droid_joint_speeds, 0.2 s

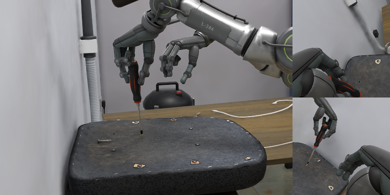R joints 48 12 81 48 -67 -18, 829 -82 374, 27 41 -87, 70 54 47, 44, tips 18 24 148, 28 86 149, 8 86 149, -12 48 79, -26 47 71. L joints 70 17 49 34 -78 -24, 914 172 418, 10 -1 -99, -81 57 -9, 19, tips 19 -37 147, 28 -73 149, 7 -75 149, -11 -48 75, -25 -47 67. Torso joints 480. Camera 677 1450 672, 16 -96 -23, -99 -15 -4

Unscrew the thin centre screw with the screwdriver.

[0.00, 0.00, -0.01, 0.00, 0.00, 0.00, 0.61, 0.000, 0.000, 0.000, 0.000, 0.000, 0.000, 0.000, 0.000, 0.000, 0.000, 0.000, 0.000, 0.000, 0.000, 0.000, -0.12, -0.07, 0.29, -0.39, -0.03, 0.61, 0.96, 0.000, 0.000, 0.000, 0.000, 0.000, 0.000, 0.000, 0.000, 0.000, 0.000, 0.000, 0.000, -0.002, 0.005, -0.007, 0.000]
